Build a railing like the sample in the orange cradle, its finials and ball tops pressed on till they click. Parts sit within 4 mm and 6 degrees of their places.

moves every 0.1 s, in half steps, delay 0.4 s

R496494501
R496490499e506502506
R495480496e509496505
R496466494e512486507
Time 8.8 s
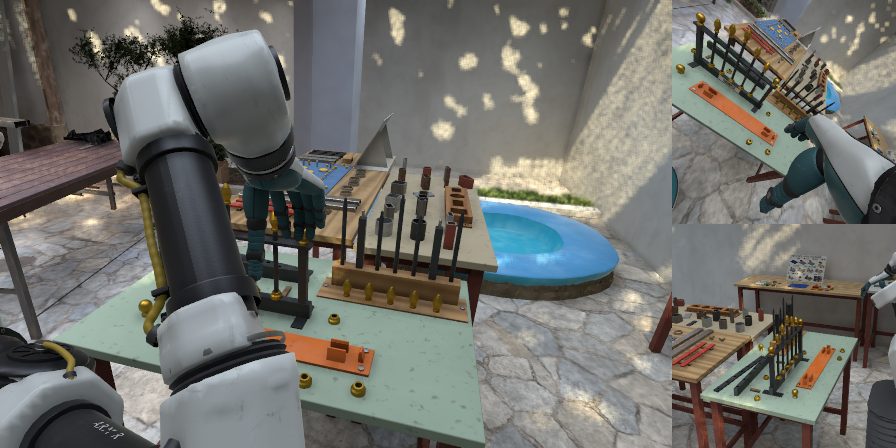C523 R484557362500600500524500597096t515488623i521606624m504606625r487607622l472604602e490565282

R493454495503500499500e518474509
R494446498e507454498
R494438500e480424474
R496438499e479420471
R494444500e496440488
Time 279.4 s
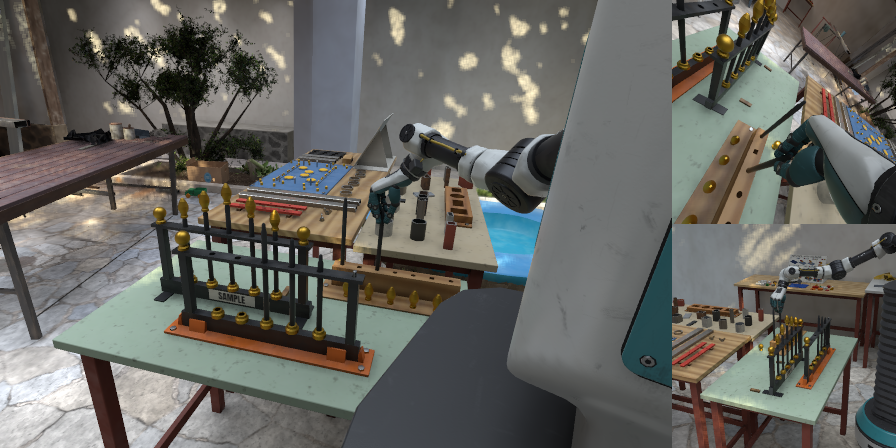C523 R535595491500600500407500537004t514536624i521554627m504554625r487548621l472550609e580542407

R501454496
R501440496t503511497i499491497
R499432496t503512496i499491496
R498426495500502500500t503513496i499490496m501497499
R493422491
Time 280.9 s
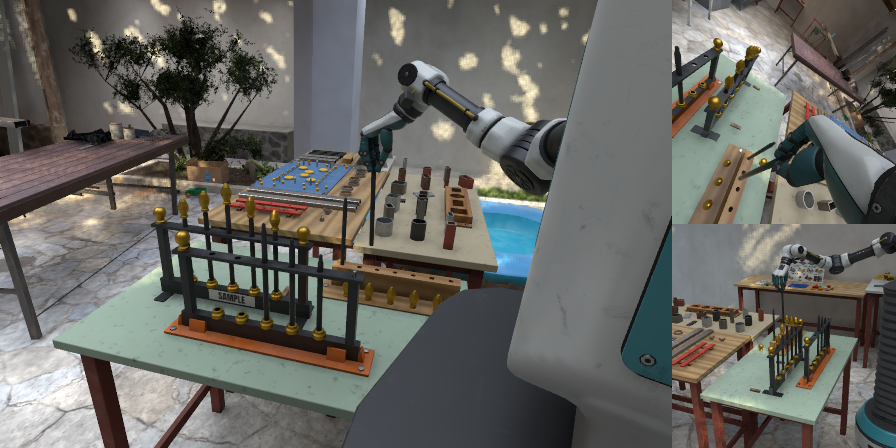C523 R525557485499600501409499542003t514536624i521554626m504555625r487548621l472550609e585535410

R420432445
R419438443499502502500
R415446441502500501500
R413454441502500501500
R407466439502498501500
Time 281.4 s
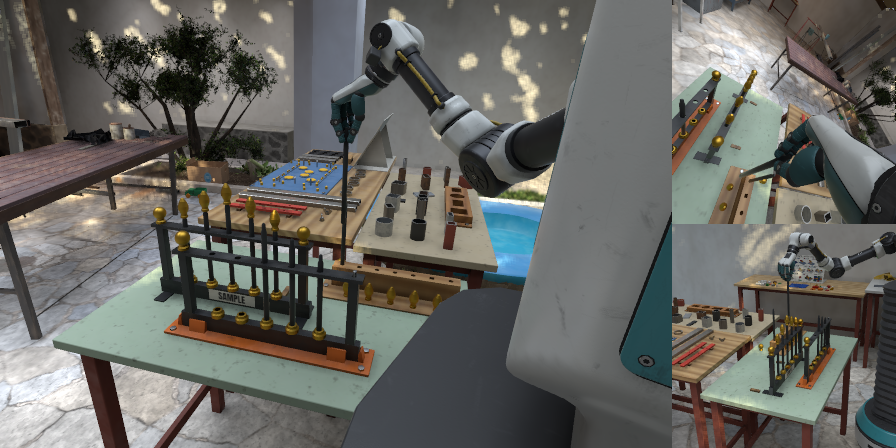C523 R506538473499600502412498547003t514536624i521554626m504555625r487548621l472550609e566537410

R406476438
R405490440
R404500442502498501500
R403514446
R406522449
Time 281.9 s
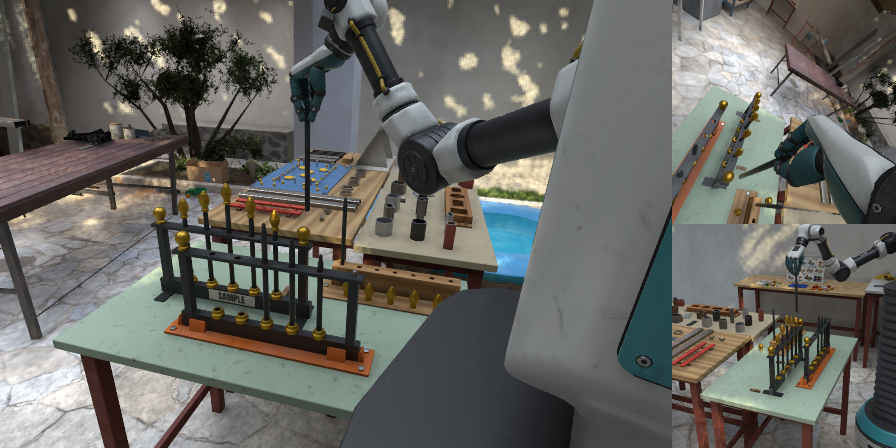C523 R484527460498600502412497547003t514536624i521554626m504555625r487548621l472550609e539536404

R410532455502502501500
R415534458
R427536467502504501500
R439532474501504503500
R456528480501504503500
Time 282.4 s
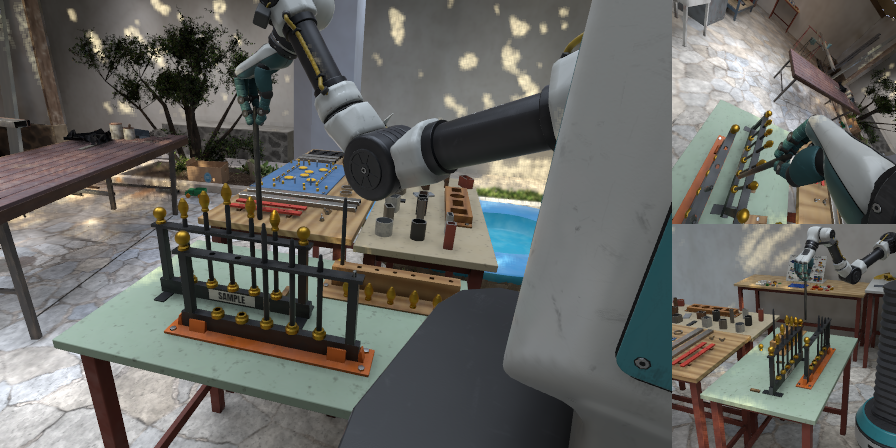C523 R460529446498600503411497546003t514536624i521554626m504555625r487548621l472550609e519535390

R469522485
R482514491
R489508494502502501500
R496502494
R498500493501500503500
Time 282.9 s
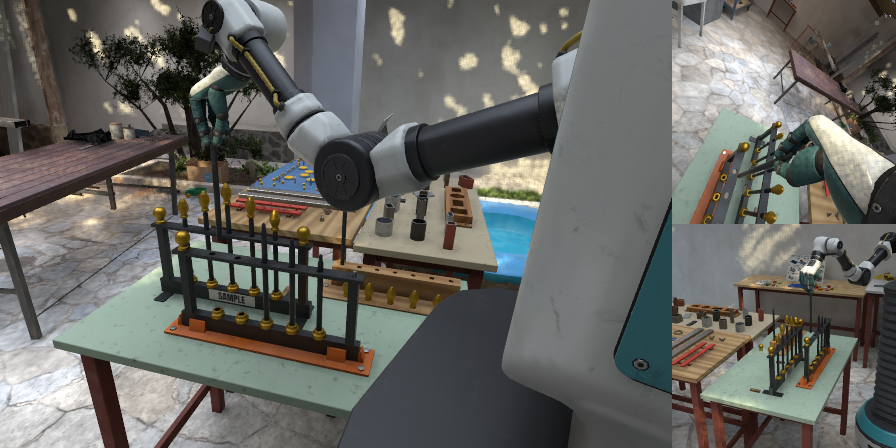C523 R442538439497600503413496549003t514536624i521554626m504555625r487548621l472550609e510536379

R501496496
hold
hold
hold
hold
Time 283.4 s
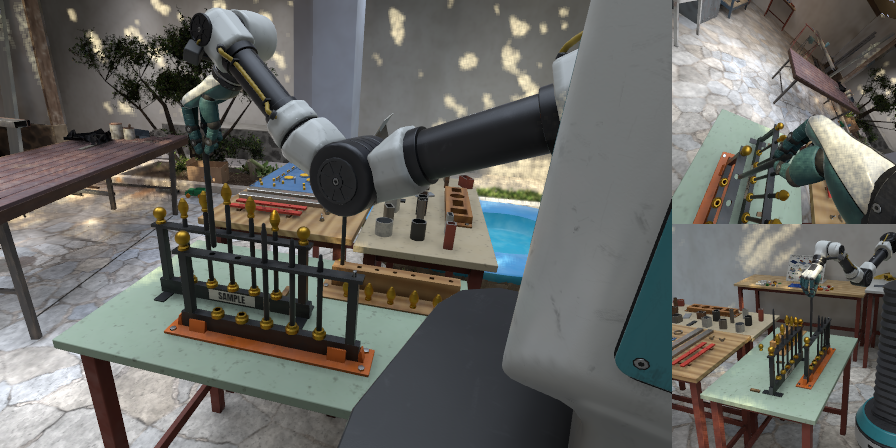C523 R439542438496600504413495549003t514536624i521554626m504555625r487548621l472550609e509537377

hold
hold
hold
hold
hold
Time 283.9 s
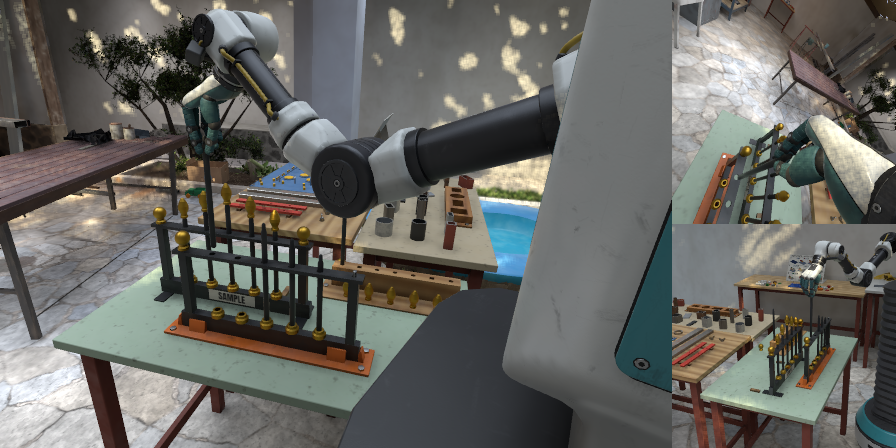C523 R439542438496600504413494549003t514536624i521554626m504555625r487548621l472550609e509537377

hold
R499498496
R498500493
R498502493
R498502493
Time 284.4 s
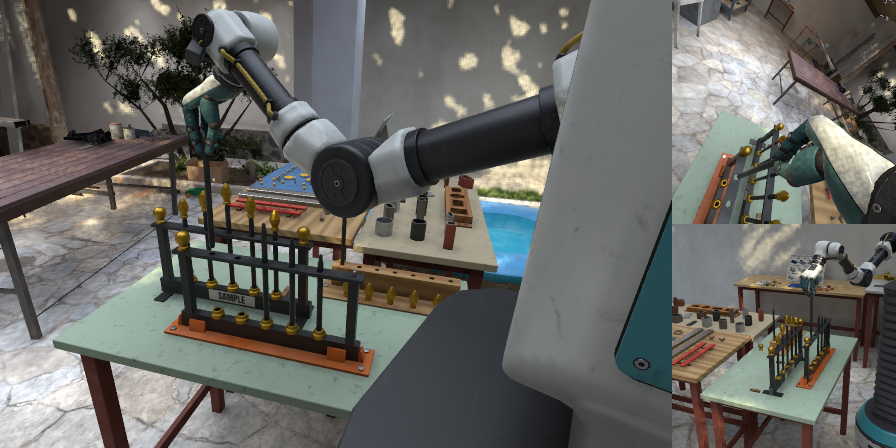C523 R439542438496600504413494549003t514536624i521554626m504555625r487548621l472550609e509537377

R498504493
R498504493
R498504493
R499504496
R499506496
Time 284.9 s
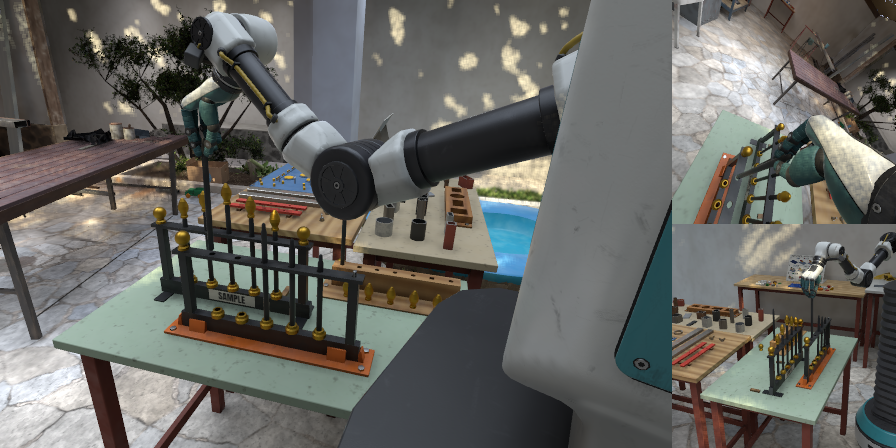C523 R439543438496600504413494549003t514536624i521554626m504555625r487548621l472550609e509537377

R501506496
R501506496
R501494496
R501494498
hold
